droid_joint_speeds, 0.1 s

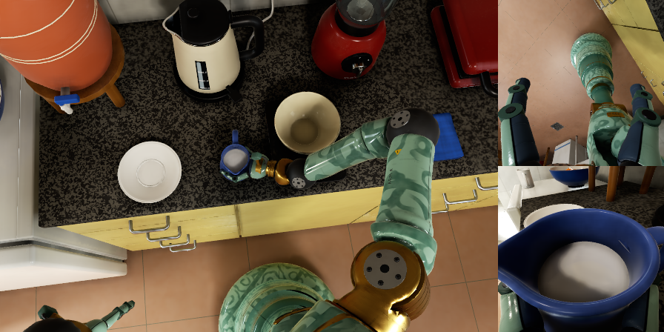R joints 61 71 -112 109 104 41 56, 395 -223 65, 89 39 -21, 40 -92 0, 41, tips 0 -26 95, 0 26 95. L joints 120 49 -85 116 -62 104 -18, 306 135 344, 0 0 -100, 0 -100 0, 83, tips 0 50 96, 0 -49 97. Torso joints 465. Camera 189 -36 975, 17 -22 -96, -79 -61 0

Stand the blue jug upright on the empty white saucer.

[0.00, 0.00, 0.00, 0.00, 0.00, 0.00, 0.00, 0.68, 0.000, 0.000, 0.000, 0.000, 0.000, 0.000, 0.00, 0.00, 0.00, 0.00, 0.00, 0.00, 0.00, 0.00, 0.000, 0.000, 0.000, 0.000, 0.000, 0.000, 0.000]
